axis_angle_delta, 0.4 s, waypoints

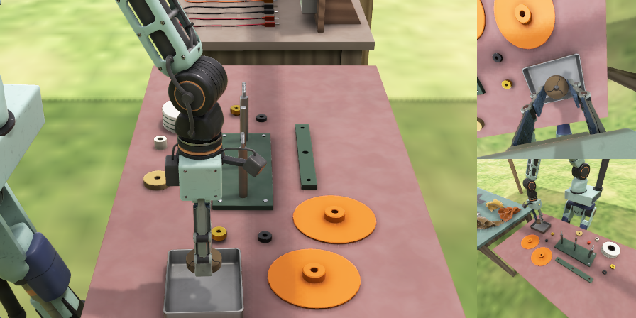R 435 -138 91, -1 0 -100, 12 -99 0, 54. Base. Camera 570 -1074 805, -7 86 -50, 100 8 -1

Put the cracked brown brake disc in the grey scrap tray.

position: 0.0 -0.2 -1.6; rotation: -0.54 -0.26 -0.80 0.6; gripper: 4.5
base: 0.0 0.0 0.0
